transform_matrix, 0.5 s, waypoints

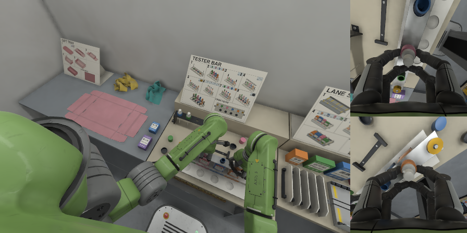R 427 -149 143, 0 1 -100, -63 -78 -1, 25, tips 18 -20 146, 18 21 146, -18 5 141, -18 -5 141. L 440 17 143, -1 0 -100, -97 -23 1, 25, tips 19 20 146, 18 -22 147, -18 -6 141, -18 4 141. Base. Camera 100 29 852, 55 24 -80, 40 -92 0
right matrix: 0.775 -0.632 0.000 0.427 -0.632 -0.775 0.007 -0.149 -0.005 -0.005 -1.000 0.143; gripper: 0.025; thumb: 0.018 -0.020 0.146; index: 0.018 0.021 0.146; middle: -0.018 0.005 0.141; ring: -0.018 -0.005 0.141
left matrix: 0.233 -0.972 -0.007 0.440 -0.972 -0.233 0.000 0.017 -0.001 0.007 -1.000 0.143; gripper: 0.025; thumb: 0.019 0.020 0.146; index: 0.018 -0.022 0.147; middle: -0.018 -0.006 0.141; ring: -0.018 0.004 0.141
base: 0.000 0.000 0.000

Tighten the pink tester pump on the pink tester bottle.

right matrix: -0.227 -0.974 -0.001 0.446 -0.974 0.227 0.003 -0.142 -0.003 0.002 -1.000 0.143; gripper: 0.010; thumb: 0.018 0.016 0.124; index: 0.018 -0.029 0.113; middle: -0.018 -0.027 0.117; ring: -0.018 0.029 0.116
left matrix: -0.754 -0.657 -0.002 0.458 -0.657 0.754 -0.003 0.011 0.003 -0.001 -1.000 0.143; gripper: 0.010; thumb: 0.019 -0.017 0.125; index: 0.018 0.028 0.113; middle: -0.018 0.027 0.118; ring: -0.018 -0.028 0.117
